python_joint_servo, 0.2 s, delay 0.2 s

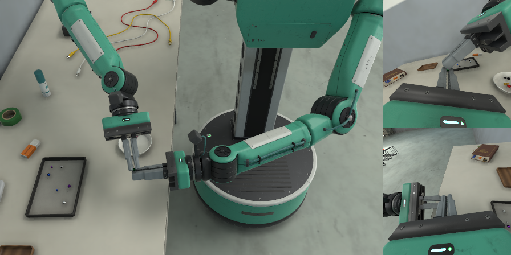R joints 65 91 -85 125 -156 24 60, 564 -418 118, 85 21 -48, 26 -96 4, 4. L joints 46 -17 -62 58 110 -20 78, 573 -411 95, 16 -99 0, -89 -15 -43, 6. Torso joints 573. Camera 1078 -270 830, -67 -1 -75, -2 100 0
right.servo_j([1.140, 1.580, -1.482, 2.178, -2.718, 0.416, 1.054])
right.gripper.move(0.004)
left.servo_j([0.808, -0.297, -1.085, 1.016, 1.924, -0.352, 1.370])
left.gripper.move(0.006)
torso.move(0.573)

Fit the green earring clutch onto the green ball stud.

right.servo_j([1.141, 1.581, -1.480, 2.178, -2.716, 0.417, 1.052])
right.gripper.move(0.000)
left.servo_j([0.805, -0.299, -1.081, 1.013, 1.925, -0.355, 1.364])
left.gripper.move(0.021)
